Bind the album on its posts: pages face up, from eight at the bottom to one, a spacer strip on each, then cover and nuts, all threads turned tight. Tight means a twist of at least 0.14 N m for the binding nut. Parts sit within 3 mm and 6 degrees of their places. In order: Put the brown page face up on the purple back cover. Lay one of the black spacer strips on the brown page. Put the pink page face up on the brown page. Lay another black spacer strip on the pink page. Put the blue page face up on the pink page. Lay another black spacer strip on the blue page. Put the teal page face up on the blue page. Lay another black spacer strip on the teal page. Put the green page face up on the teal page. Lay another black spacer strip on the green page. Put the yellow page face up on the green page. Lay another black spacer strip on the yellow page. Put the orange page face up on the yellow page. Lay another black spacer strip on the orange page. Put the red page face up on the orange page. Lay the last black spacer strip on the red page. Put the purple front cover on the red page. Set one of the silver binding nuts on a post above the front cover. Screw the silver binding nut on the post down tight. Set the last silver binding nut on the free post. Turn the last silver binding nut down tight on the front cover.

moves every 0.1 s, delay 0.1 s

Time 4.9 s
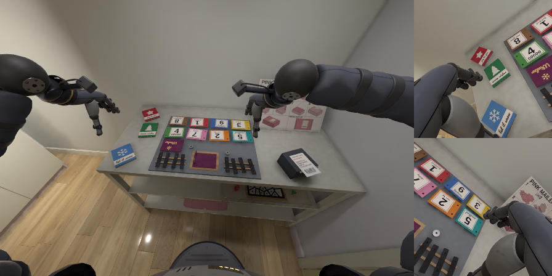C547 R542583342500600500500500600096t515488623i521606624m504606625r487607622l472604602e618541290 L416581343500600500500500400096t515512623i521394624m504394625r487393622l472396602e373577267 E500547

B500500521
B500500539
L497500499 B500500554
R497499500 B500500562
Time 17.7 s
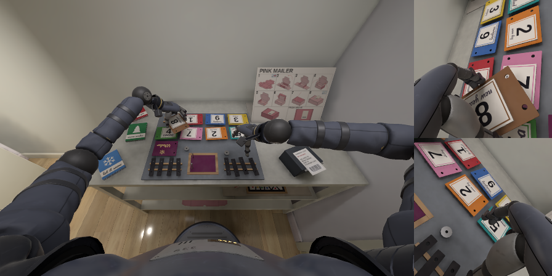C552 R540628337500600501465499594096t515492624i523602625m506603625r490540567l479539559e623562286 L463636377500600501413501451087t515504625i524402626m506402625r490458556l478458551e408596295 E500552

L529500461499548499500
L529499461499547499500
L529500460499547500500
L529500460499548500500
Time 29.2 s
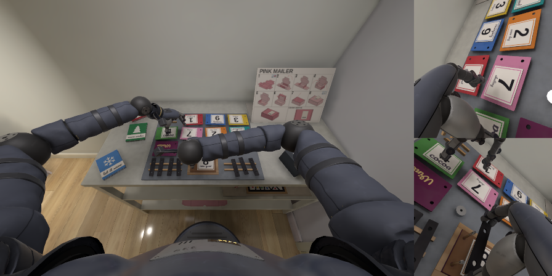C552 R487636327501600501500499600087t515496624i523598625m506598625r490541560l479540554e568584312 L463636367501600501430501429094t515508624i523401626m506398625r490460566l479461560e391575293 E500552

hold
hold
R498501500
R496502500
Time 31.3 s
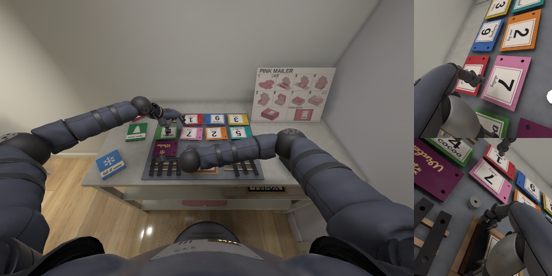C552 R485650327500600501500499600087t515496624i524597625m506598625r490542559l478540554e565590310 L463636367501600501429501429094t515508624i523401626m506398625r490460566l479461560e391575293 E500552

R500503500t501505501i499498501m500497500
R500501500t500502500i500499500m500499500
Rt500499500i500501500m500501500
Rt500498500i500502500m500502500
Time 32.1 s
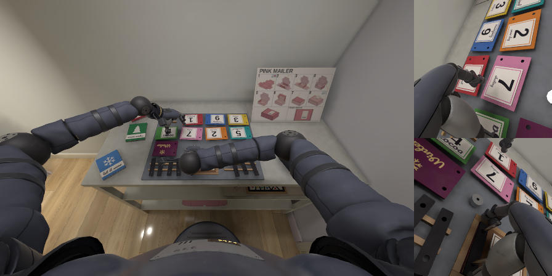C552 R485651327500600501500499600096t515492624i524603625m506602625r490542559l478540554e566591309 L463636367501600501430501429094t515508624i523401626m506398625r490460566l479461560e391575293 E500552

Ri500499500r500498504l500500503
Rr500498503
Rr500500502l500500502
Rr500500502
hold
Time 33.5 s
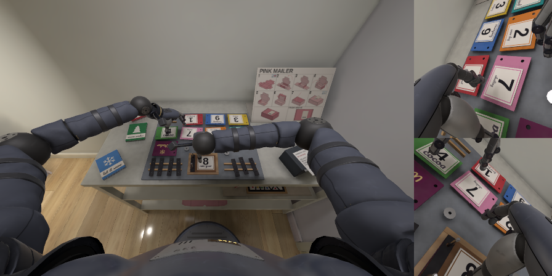C552 R495637338500600501486499599096t515491624i524602625m506602625r490540566l479539559e580579312 L463636367501600501429502429094t515508624i523401626m506398625r490460566l479461560e391575293 E500552

R537498540500485500500 L502502500500497500500
R537499541500485500500e532484489 L506504501500493500500
R537500540500485501500e526484490 L516509504499482500500e512513506
R536500539501485501500e520486492 L525514507499471500500e523522511
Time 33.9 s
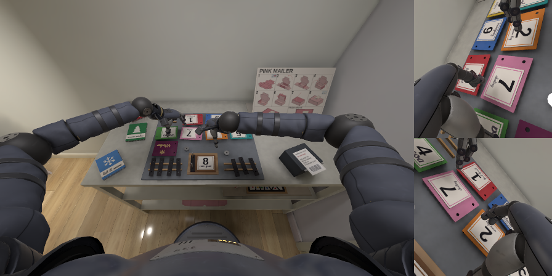C552 R511635356500600501464500593096t515491624i524602625m506602625r490540566l479539559e596572307 L464636368501600501433502425094t515508624i523401626m506398625r490460566l479461560e392575293 E500552

R536501539501485500500 L531516510500463500500
R537500540500485500500 L532515511501460500500
R537499540500485500500 L525512509501468500500
R535499539501485500500 L516508506501480501500t500495500i500498499m500503500
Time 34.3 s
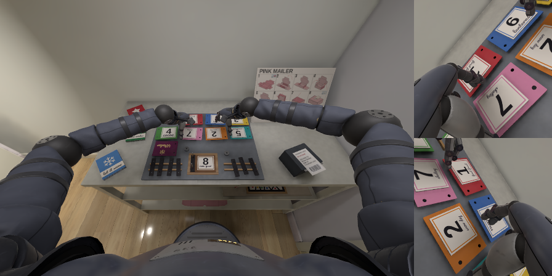C552 R526636373499600500444500583096t515491624i524602625m506602625r490540566l479539559e602567305 L475643371501600500477500403094t515508624i523401626m506398625r490460566l479461560e404586299 E500552

R528499531501488500500 L507504503501490501500t500494500i500505499m500505500
R520500522501491500500 Lt500494500
R510500511 Lt500496500m500505500
R504500503500498500500 Lm500504500
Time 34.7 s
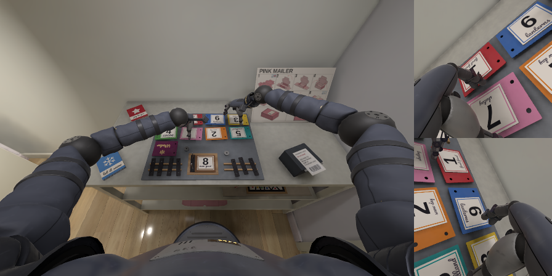C552 R539636386499600501431499572096t515491624i524602625m506602625r490540566l479539559e600569305 L480645373500600501496501400083t515502624i523406626m506402625r490460566l479461560e412589302 E500552

R501499501500499500500 Lt500494501r500500499
Lt499500500r499500500
hold
Lt500503500
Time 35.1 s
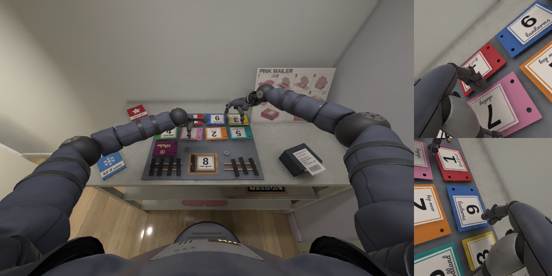C552 R540636388499600501429499571096t515491624i524602625m506602625r490540566l479539559e599570306 L480645373500600502496502400078t515498625i523406625m506406625r490460566l479461560e412589302 E500552

hold
Lt500504500i500497500m501497500
Lt500508500i500492500m501492500
Li500494500
Li500496500m500495500
hold
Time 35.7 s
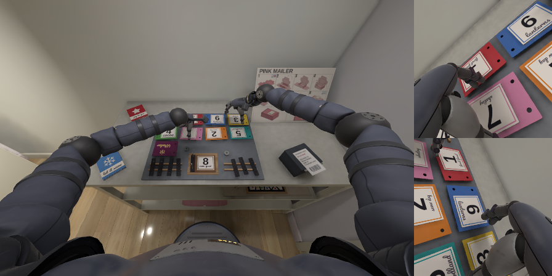C552 R540636388499600501429499571096t515491624i524602625m506602625r490540566l479539559e599570306 L480645373500600502496502400094t515507624i523399625m507399625r490460566l479461560e412589302 E500552

hold
hold
hold
L500502501
L500505501
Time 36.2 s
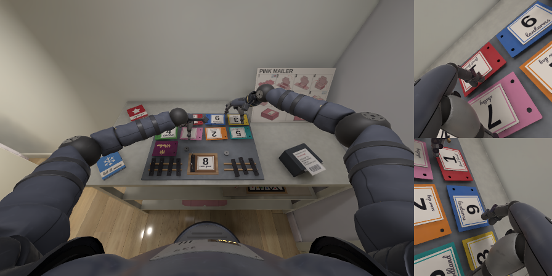C552 R540636388499600501429499571096t515491624i524602625m506602625r490540566l479539559e599570306 L480645373500600502496502400096t515508624i524398625m507398625r490460566l479461560e412589302 E500552

L500510501
L500513500
L500513500
L500510500
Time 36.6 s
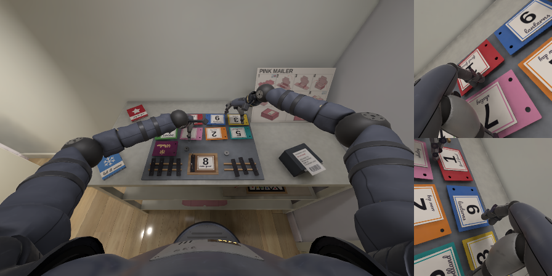C552 R540636388499600501429499571096t515491624i524602625m506602625r490540566l479539559e599570306 L480649373500600501496501400096t515508624i524398625m507398625r490460566l479461560e413591301 E500552

L500505499
L501502499
hold
L500500500
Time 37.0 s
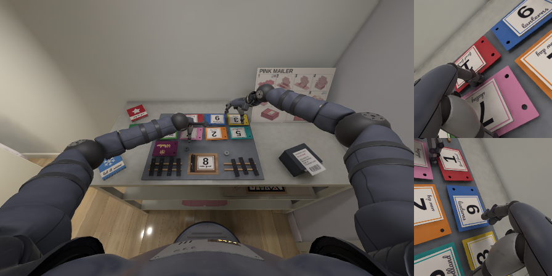C552 R540636388499600501429499571096t515491624i524602625m506602625r490540566l479539559e599570306 L480652373500600501496501400096t515508624i524398625m507398625r490460566l479461560e413592301 E500552

Lt500495500i500503500m500504500
Lt500494500
Lt500495500i500503500m500505500
Lt500501500i500504500m500505500
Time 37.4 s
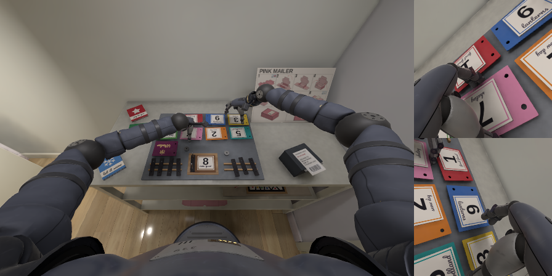C552 R540636388499600501429499571096t515491624i524602625m506602625r490540566l479539559e599570306 L480652373500600501496501400089t515504624i523401626m506401625r490460566l479461560e413592301 E500552

Lt500501500m500499500
Lt500493501i501500500m500501500
Lt500486501i500499500m500502500r500499498l500500498
Li500501501m500504500r501500497l501500497
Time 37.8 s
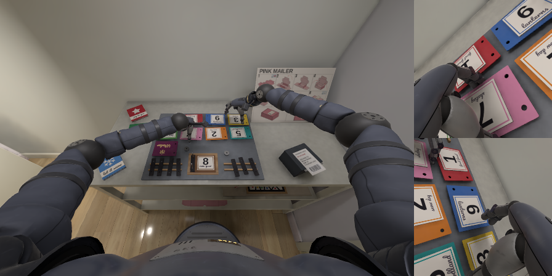C552 R540636388499600501429499571096t515491624i524602625m506602625r490540566l479539559e599570306 L480652373500600501496501400087t515504624i524402625m507401625r490460566l479461560e413592301 E500552

Lt500490501i499505501m500506500
Lt500492501i499507501r500500497l501499497
Lr500500497
Li500505501r500500497l500500498
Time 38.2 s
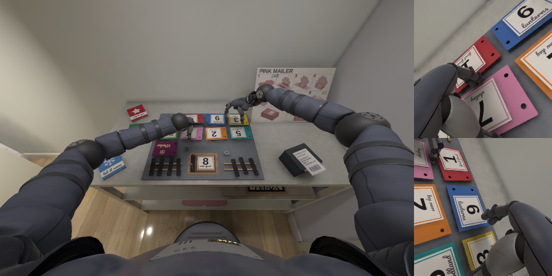C552 R540636388499600501429499571096t515491624i524602625m506602625r490540566l479539559e599570306 L480652373500600501496501400086t515502624i523402625m507401625r490460562l479460556e413592301 E500552

Lt500490501i500504501r500500497l500500498
L500499500
L500495500499501500500r500499497l500499498
L501489499499503500500
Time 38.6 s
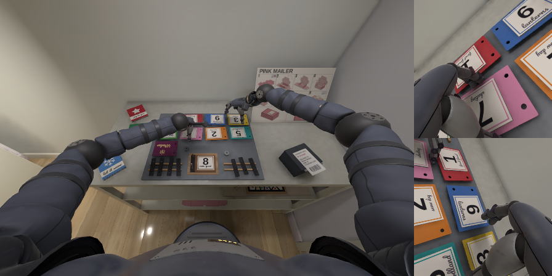C552 R540636388499600501429499571096t515491624i524602625m506602625r490540566l479539559e599570306 L480652373500600501495501400086t515503624i524402626m506402625r490460559l479460553e413592301 E500552

L502479494500510500500e488486502
L504470489500520500500r499499499l500499499e480479500
L506468483500532500500e476477497
L508472479500541500500e477478495
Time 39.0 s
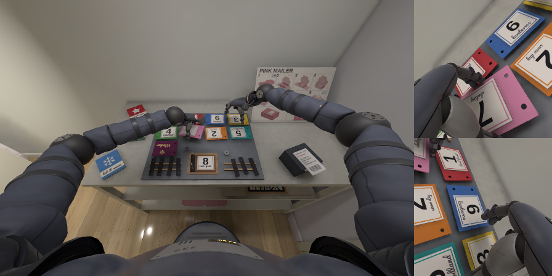C552 R540635387499600501429499571096t515491624i524602625m506602625r490540566l479539559e599570306 L481642370500600501474501403086t515503624i524402626m506402625r490459557l478459552e408587301 E500552

L509484477500545500500t501490501r500499499l500499499e482481496
L510493477499545499500e489485498
L510499477499544499500e496487502
L509499478500543499500e502496503
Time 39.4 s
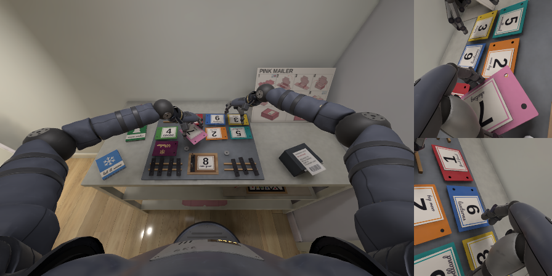C552 R540636388499600501429499571096t515491624i524602625m506602625r490540566l479539559e599570306 L485636360500600501421501439086t515503624i524402626m507402625r490458556l478458551e401579300 E500552

L509500478500544500500e509504505
L510500477499546500500e517506509
L511501476499547500500
L511500476499548499500
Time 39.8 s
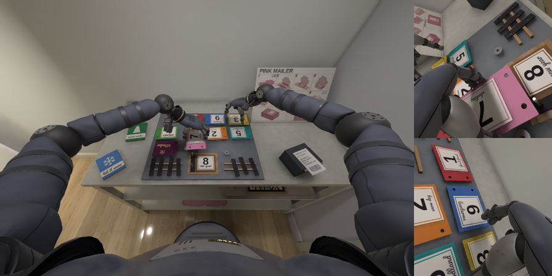C552 R540635388499600501429499571096t515491624i524602625m506602625r490540566l479539559e599570306 L489635351500600500400500500086t516502624i524402626m507402625r490458556l478458551e404578302 E500552

L511501475499548500500
L510500476500547500500
L510500476500547500500e535497515
L510500476500547500500e536494514
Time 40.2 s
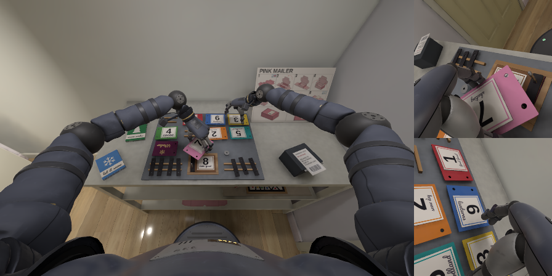C552 R540636388499600501429499571096t515491624i524602625m506602625r490540566l479539559e599570306 L494636340501600499424501565086t516502624i524402626m507402625r490458556l478458551e416581308 E500552

L510500476500546501500e536491513
L510500477500545501500e535491511
L508500482500537500500t499490501r500499499e529494508
L505500487500526500500e520497504
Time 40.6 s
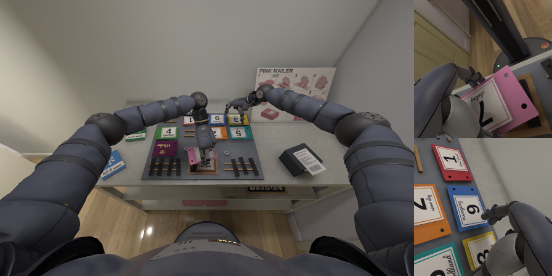C552 R540635388499600501429499571096t515491624i524602625m506602625r490540566l479539559e599570306 L498635330500600499481501598086t516502624i524402626m507402625r490458556l478458551e431577313 E500552

L502500493500514501500
L501500497
hold
L500500500500500500500
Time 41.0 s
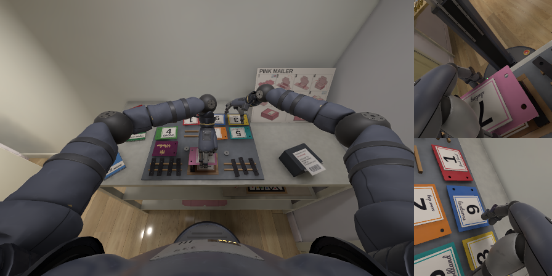C552 R540636388499600501429499571096t515491624i524602625m506602625r490540566l479539559e599570306 L499636328499600499499501600086t515502624i524402626m506402625r490457555l478458551e437577314 E500552

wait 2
L499501500
L499502500
L499506500
L500509500
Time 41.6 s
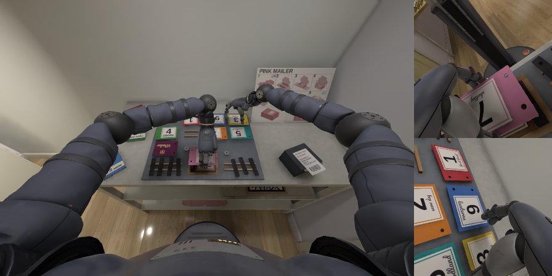C552 R540636388499600501429499571096t515491624i524602625m506602625r490540566l479539559e599570306 L499636328500600499499501600086t515502624i524402626m506402625r490457555l478458551e437577314 E500552

L500511500
L500511500
L500509500
L500505500
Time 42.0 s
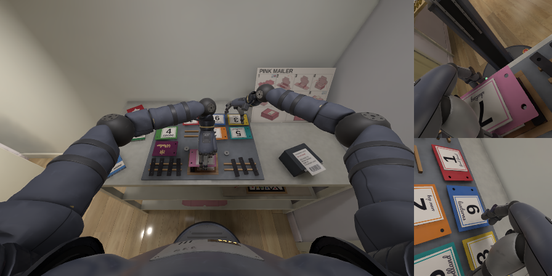C552 R540636388499600501429499571096t515491624i524602625m506602625r490540566l479539559e599570306 L499641328500600499499501600086t515502624i524402626m506402625r490457555l478458551e437579313 E500552

L500502500
hold
Lt501491501
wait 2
L500503499
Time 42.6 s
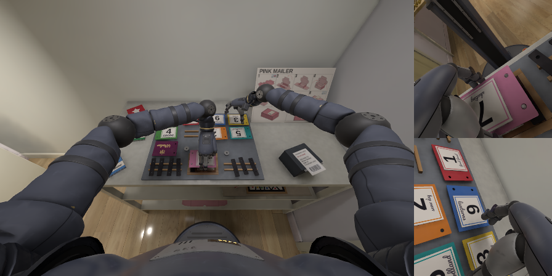C552 R540636388499600501429499571096t515491624i524602625m506602625r490540566l479539559e599570306 L499642328500600499499501600086t515503624i524402626m506402625r490457555l478458551e438580313 E500552

L500507499t500492501i500503501m500505501r500500501l500501501
L500513500t500493501m500504501
L500517500l501501501
L500517500r500500501
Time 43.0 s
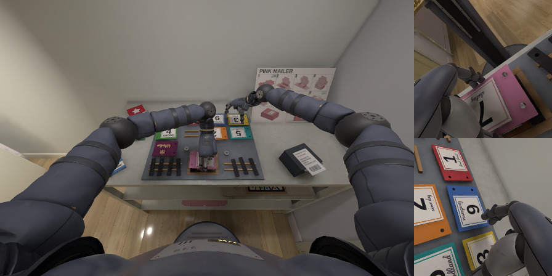C552 R540636388499600501429499571096t515491624i524602625m506602625r490540566l479539559e599570306 L499645328500600499499501600086t515503624i524401626m507401626r490457556l478458551e438582313 E500552

L500515500t500493501r500501501l501500501
L500509500m500504500r500501501
Lt500495501i500502500m500503500
L500500500t500498500i500501500m500501500r500499500
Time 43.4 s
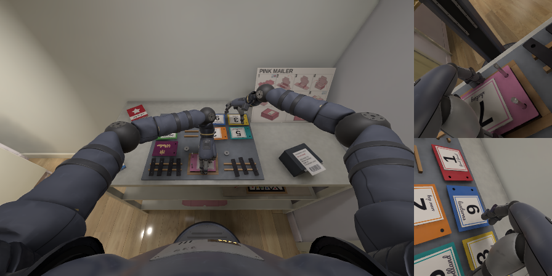C552 R540636388499600501429499571096t515491624i524602625m506602625r490540566l479539559e599570306 L499651328499600499499501600087t515503624i524401626m507402626r490458557l479459552e440585312 E500552

Lt500501500i500499500m500499500r500499499l500500499
Lt500502500i500498500m500498500
Lt500503500i500497500m500496500
hold
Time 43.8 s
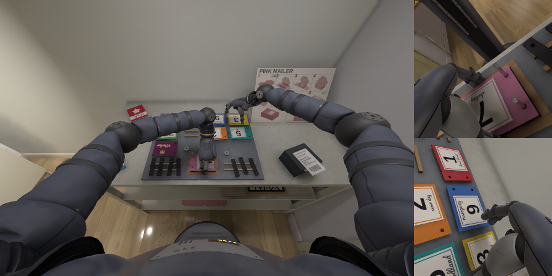C552 R540636388499600501429499571096t515491624i524602625m506602625r490540566l479539559e599570306 L499651328500600499499501600090t515505624i524400626m507400626r490457557l478459552e440585312 E500552

Lt500503500i499500500m500499500r500501502l500501501
Li500501500r500500504l501503503
Lr500501504l501502505
Ll500500504
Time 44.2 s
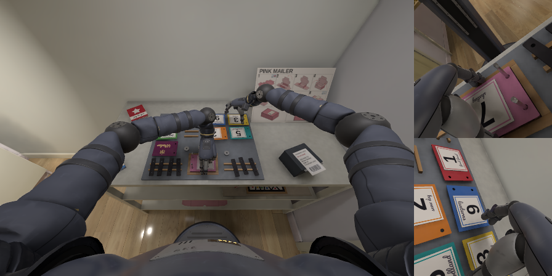C552 R540636388499600501429499571096t515491624i524602625m506602625r490540566l479539559e599570306 L499651328500600499499501600095t515508624i523399626m507398626r490458559l478460553e440585312 E500552

Li500499500r500503504l500500503
Lr500502504
Ll500500502
hold
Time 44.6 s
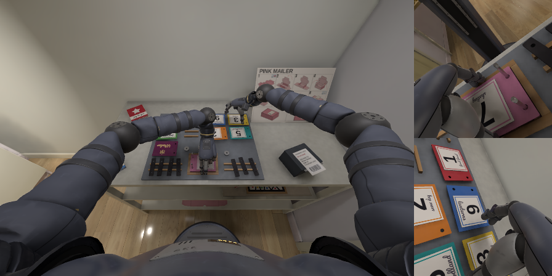C552 R540636388499600501429499571096t515491624i524602625m506602625r490540566l479539559e599570306 L499651328500600499499501600096t515509624i524398625m507398626r491460564l479461557e440585312 E500552

L500496500500499500500r500499501l500500502
L499490499500497500500e493493502
L496478499500490499500e482488503
L493470499500480500500
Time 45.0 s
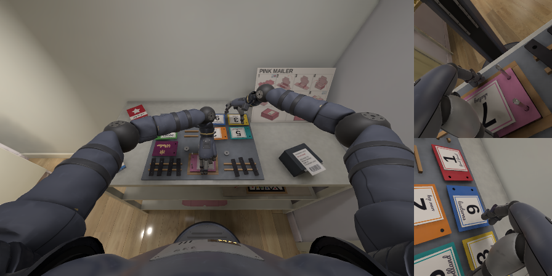C552 R540636388499600501429499571096t515491624i524602625m506602625r490540566l479539559e599570306 L499649328500600499497501600096t515509624i524398626m507398626r491460565l478461559e439583312 E500552

L489470498500468500500
L486475497500459500500
L485485497500454499500e444499481
L485495497500453499500e446499477
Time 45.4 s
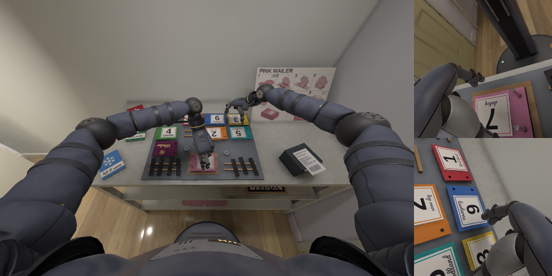C552 R540635388499600501429499571096t515491624i524602625m506602625r490540566l479539559e599570306 L495637327500600500455500589096t515509624i524398626m507398626r491460566l478461560e421580310 E500552

L485499497499453500500e449497474
L485500496499453500500
L485500496500453500500
L485500497500453500500
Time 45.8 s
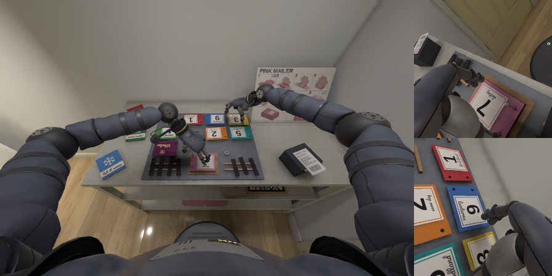C552 R540635388499600501429499571096t515491624i524602625m506602625r490540566l479539559e599570306 L488636326500600500408500539096t515509624i524398626m507398626r491460566l478461560e400579299 E500552

L486500497500454499500
L487501496500455499500e476511470
L487500496500455500500e484530467
L485500497500453500500e491532470
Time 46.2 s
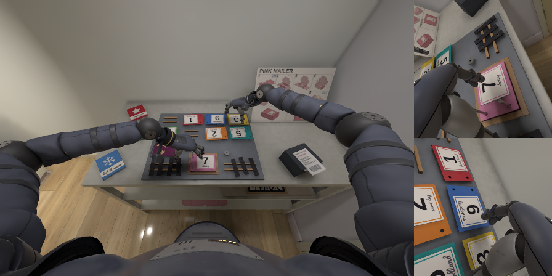C552 R540635388499600501429499571096t515491624i524602625m506602625r490540566l479539559e599570306 L482636324501600500404501473096t515509624i524398626m507398626r491460566l478461560e386579287 E500552

L484500498500452500500e497525479
L485500499500452500500
L486503499500453501500
L486508498500453501500
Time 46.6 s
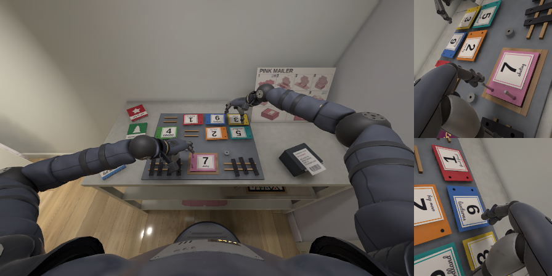C552 R540635388499600501429499571096t515491624i524602625m506602625r490540566l479539559e599570306 L476636323501600501443501418096t515509624i524398626m507398626r491460566l478461560e384590277 E500552

L487516498500457501500
L489523498500463501500
L492520499500476501500
L496512499500488501500e508508500
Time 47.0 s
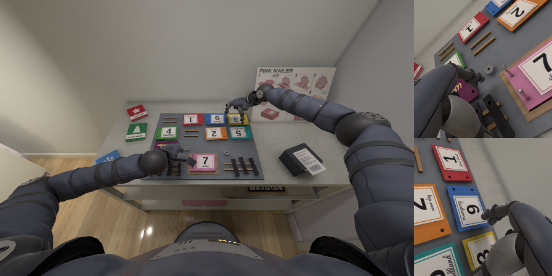C552 R540635388499600501429499571096t515491624i524602625m506602625r490540566l479539559e599570306 L470641322501600501502501400096t515509624i524398626m507398626r491460566l478461560e392602275 E500552

L499505499
L500502500499499501500
hold
hold
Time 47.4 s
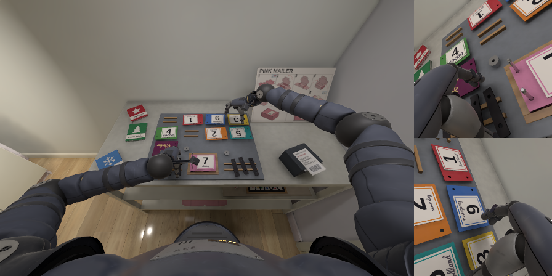C552 R540635388499600501429499571096t515491624i524602625m506602625r490540566l479539559e599570306 L469645322500600501513501401096t515509624i524398626m507398626r491460566l478461560e394605275 E500552

hold
L500502500500499500500
L500505500
L500509500
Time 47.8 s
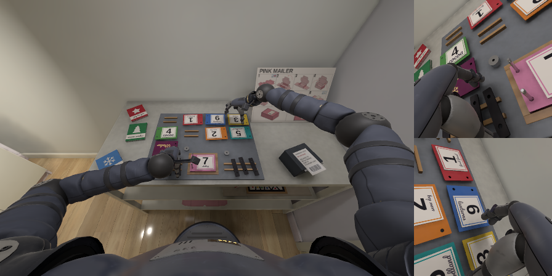C552 R540635388499600501429499571096t515491624i524602625m506602625r490540566l479539559e599570306 L469645322500600501513501401096t515509624i524398626m507398626r491460566l478461560e394605275 E500552

L500513500
L499513500
L499511499
L500506499
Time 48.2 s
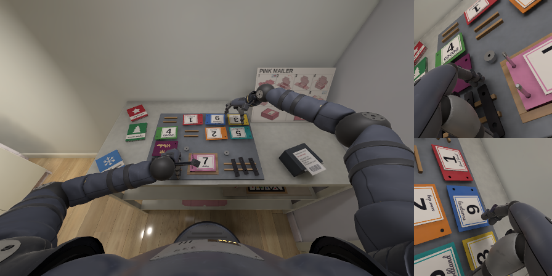C552 R540635388499600501429499571096t515491624i524602625m506602625r490540566l479539559e599570306 L469650322500600501513501401096t515509624i524398626m507398626r491460566l478461560e394606274 E500552

hold
hold
Lt500495501i500502500m500503500
Li500503500m500504500
Lt500495500i500503500
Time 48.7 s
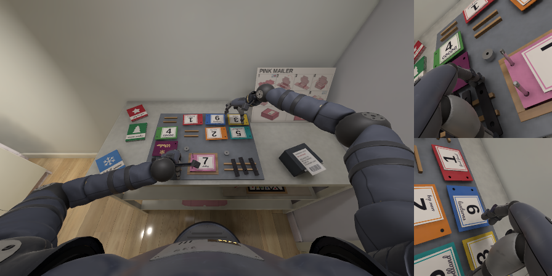C552 R540635388499600501429499571096t515491624i524602625m506602625r490540566l479539559e599570306 L469651322500600501513501401092t515506625i523400626m507400626r491460566l478461560e394607273 E500552

Li500504500m500504500
Lt500502500i500504500m500499500
Lt500497501i500501500m500501500l500500499
Lt500492502m500502500r499500497l501500497
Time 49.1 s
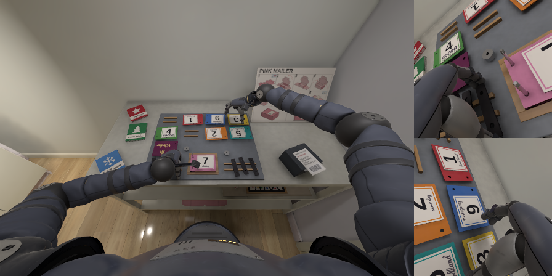C552 R540635388499600501429499571096t515491624i524602625m506602625r490540566l479539559e599570306 L469651322500600501513501401089t515507624i524403626m507401626r491460566l478461560e394607273 E500552

hold
Lt500495501i500501501r500500497
Li500502501r500500497l500500498
Li500503501l500499498
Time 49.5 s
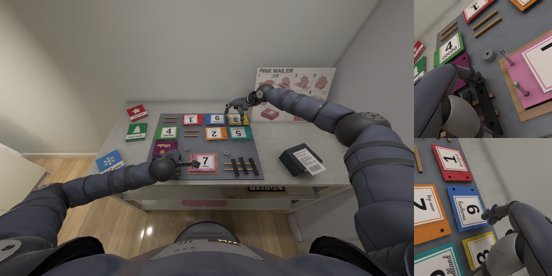C552 R540635388499600501429499571096t515491624i524602625m506602625r490540566l479539559e599570306 L469651322500600501513501401087t515503625i524401626m507401626r490460562l479461557e394607273 E500552

L500499500r500499498l500499498
L500496500
L503490501
L512479505500503500500r500499499l500499499
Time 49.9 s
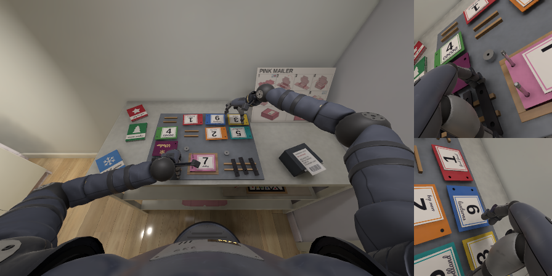C552 R540635388499600501429499571096t515491624i524602625m506602625r490540566l479539559e599570306 L469650322500600501514501401087t515503625i524401626m507401626r490459560l479460555e394607274 E500552

L523469509500506500500e516496524
L530468512500508500500e522495530
L531473512500508500500e524496528
L522484508500506500500
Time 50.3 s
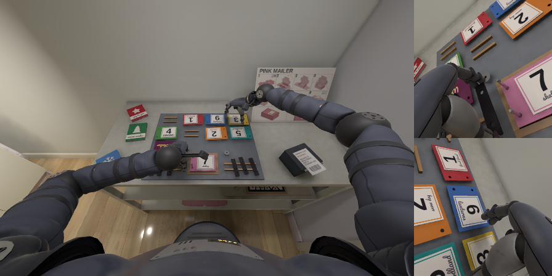C552 R540635388499600501429499571096t515491624i524602625m506602625r490540566l479539559e599570306 L479638326500600501505501400087t515503625i524401626m507401626r490458559l478459554e400605282 E500552

L510493504500503500500
L502498501
hold
hold
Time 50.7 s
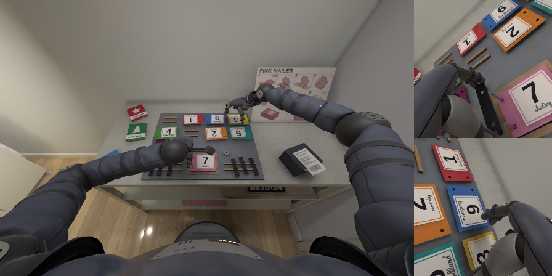C552 R540635388499600501429499571096t515491624i524602625m506602625r490540566l479539559e599570306 L483635328500600501501501400087t515503625i524401626m507401626r490458559l478459554e405604287 E500552

hold
L503501499
L505503499
L505506500
